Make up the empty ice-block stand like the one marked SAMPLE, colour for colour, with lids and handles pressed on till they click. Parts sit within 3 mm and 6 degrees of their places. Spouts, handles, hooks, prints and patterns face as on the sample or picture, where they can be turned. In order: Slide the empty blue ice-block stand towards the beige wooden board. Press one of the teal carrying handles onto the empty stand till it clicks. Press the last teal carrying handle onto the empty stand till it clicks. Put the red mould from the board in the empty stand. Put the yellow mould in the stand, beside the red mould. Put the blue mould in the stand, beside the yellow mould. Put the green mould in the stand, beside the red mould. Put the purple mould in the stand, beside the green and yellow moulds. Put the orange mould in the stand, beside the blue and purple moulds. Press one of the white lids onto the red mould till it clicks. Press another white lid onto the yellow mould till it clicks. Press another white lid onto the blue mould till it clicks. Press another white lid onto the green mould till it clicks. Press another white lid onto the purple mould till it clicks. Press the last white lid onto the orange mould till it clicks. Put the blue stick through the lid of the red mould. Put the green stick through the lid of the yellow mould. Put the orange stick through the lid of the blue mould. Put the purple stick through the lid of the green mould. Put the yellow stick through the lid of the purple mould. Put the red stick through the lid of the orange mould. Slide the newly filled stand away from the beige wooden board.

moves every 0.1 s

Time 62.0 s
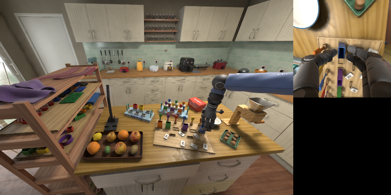C530 R607640385500600500483500402028t500474676i515525678m485524678e672523304 E495530

Rt500504500i500495500m500495500
Rt500504500m500495500
Rt500504500i500495500m500495500
Rt500504500i500495500m500495500
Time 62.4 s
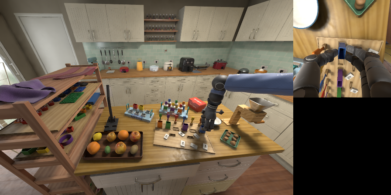C530 R607640385500600501483501402019t500478677i515520678m485519678e672524304 E495530

Rt500499500m500499500
Rt500503499i500499499m500498499
R499498499t500508497i500496498m500495498
R499492499t500513495i500494497m500492497
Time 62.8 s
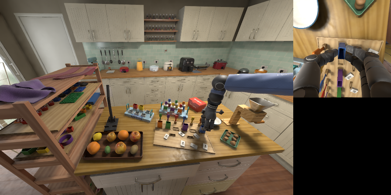C530 R607640385500600501483501402017t500479676i515519678m485518678e672524304 E495530

R498484499i500492497m500492497e499493498
R495471501m500491497
R489460504
R475456512
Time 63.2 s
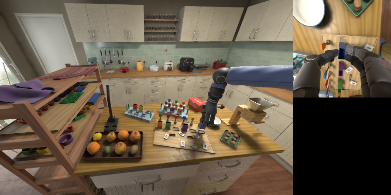C530 R604627386500600501483501402016t500480676i515519678m485518678e671519303 E495530

R462459519499501499500e472471527
R451467525499502499500e463469536
R446475527499503500500e461475538
R445483528500504500500e460482539
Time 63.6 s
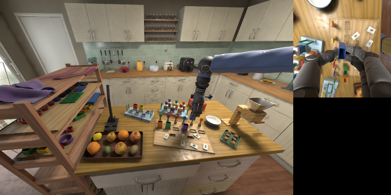C530 R583615397501600499479500402016t500480676i515519678m485518678e656506317 E495530

R445487528500504500500e458486539
R444491527500504501500e456490538
R443493528500504501500e455493537
R443496528500504501500e453496537
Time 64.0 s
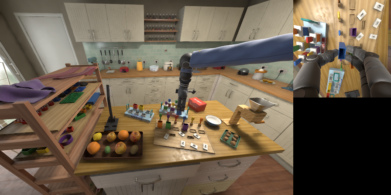C530 R560612409500600498473499404016t500480676i515519678m485518678e636500333 E495530

R442497529500504501500e452499535
R443498529500504500500e451502534
R443498528501504500500e449503532
R443498528501504501500e449504529
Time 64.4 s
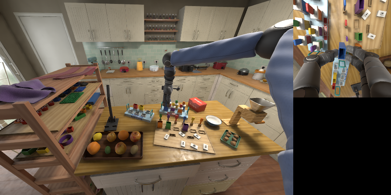C530 R536612421500600498468498405016t500480676i515519678m485518678e614499348 E495530

R443499528501504501500e447507528
R444498529500503501500e444507526
R444500528500503500500
R449506525501502500500
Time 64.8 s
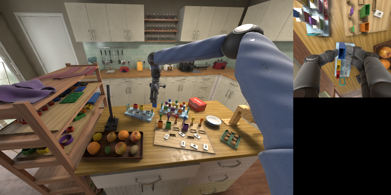C530 R512612434500600496463496407016t500480676i515519678m485518678e590501358 E495530

R456514521501502500500
R470525514
R482533508
R493530502
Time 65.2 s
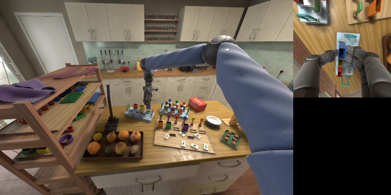C530 R501624440500600496462496408016t500480676i515519678m485518678e576509365 E495530

R498519500
R500508498
R499501498
hold
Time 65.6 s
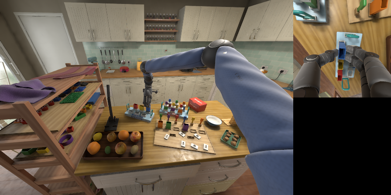C530 R501627440499600497462497408016t500480676i515519678m485518678e576512366 E495530

hold
R500499499
R501501499501499502500e502502501
R501502499501499503500
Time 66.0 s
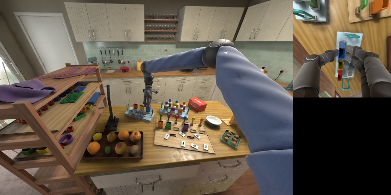C530 R501628440498600498463497407016t500480676i515519678m485518678e577512366 E495530

R500503498500499502500
R499503498
R498504499
R499505499
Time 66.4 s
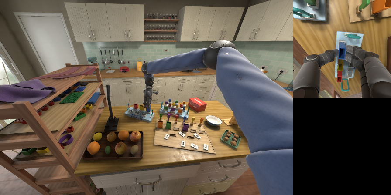C530 R501630440497600497463496407016t500480676i515519678m485518678e578513366 E495530

R499505498
R499504498
R499504499
R499504499
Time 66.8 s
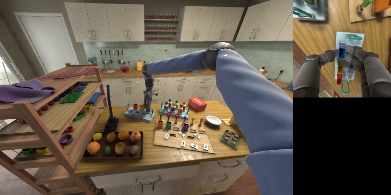C530 R501633440497600497463496407016t500480676i515519678m485518678e578515367 E495530

R499504499
R499504499
R499504499
R499504498t500510497m500490496
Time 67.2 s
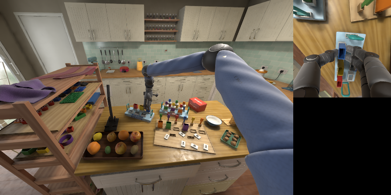C530 R501635440497600497463496407016t500480676i515518678m485518678e578516367 E495530

R499504498
R499498499
hold
R499499499
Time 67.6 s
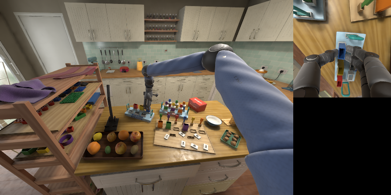C530 R501635440497600497463496407016t500479676i515518677m485517678e578517367 E495530

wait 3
Rt500507498i500495499m500494498
R499498499t500502500i500499500m500499500
Rt500499500i500501500m500501500
R499498498t500498500i500502500m500502500
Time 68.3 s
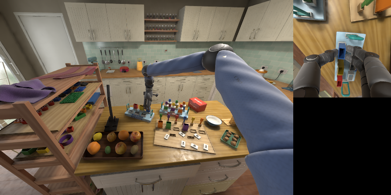C530 R501635440497600497463496407019t500478677i515519678m485519678e578516367 E495530

R499498498t500496500i500504500m500503500
Rt500495500i500506500m500507500
Rt500489500i500512500m500513500
hold
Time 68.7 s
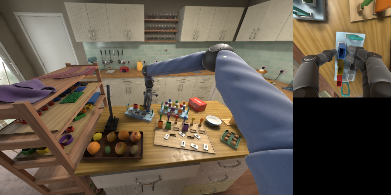C530 R501635440497600497463496407035t500470677i515528678m485527678e578516367 E495530

hold
hold
R499493499
R500486498
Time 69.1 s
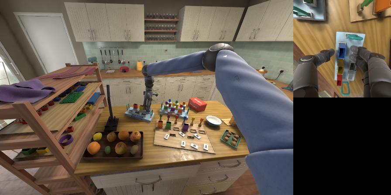C530 R501633440497600497463496407044t500466677i515532678m485533678e578516367 E495530

R504479494
R510476487500499500500
R520480476501497500500
R530486465501496499500
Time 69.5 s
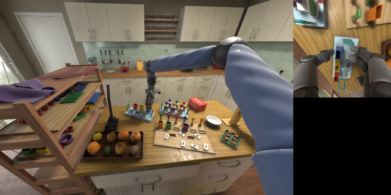C530 R508625433497600499466498406044t500466677i515533678m485533678e586510363 E495530

R537492458500495499500e545488482
R538496455500494499500
R538499455500493498500
R539502455500493498500
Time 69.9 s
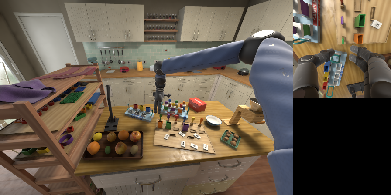C530 R524624415499600500474500403044t500466677i515533678m485533678e607506355 E495530

R538505455500493499500e545500478
R537508456500494499500e543502477
R532512462500496499500e535507482
R524516470499497499500
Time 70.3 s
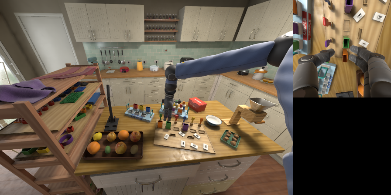C530 R539629399500600502482502402044t500466677i515533678m485533678e625506345 E495530

R513515483
R505512492
R500506497
hold
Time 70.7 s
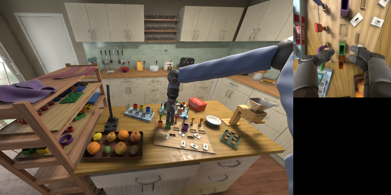C530 R541633395500600501483501401044t500466677i515533678m485533678e629509344 E495530

hold
hold
R500504499t500504500i500496500m500496500
R500509499501499499500t500505500i500495500m500495500
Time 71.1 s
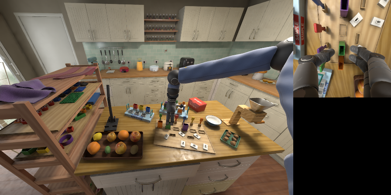C530 R542635395500600501483501401041t500467677i515531678m485531678e629510344 E495530

R499512499t500505500m500495500
R498511499t500505500i500495500m500495500
R499509498500500500500t500505500i500495500m500495500
R499506498t500505500m500495500
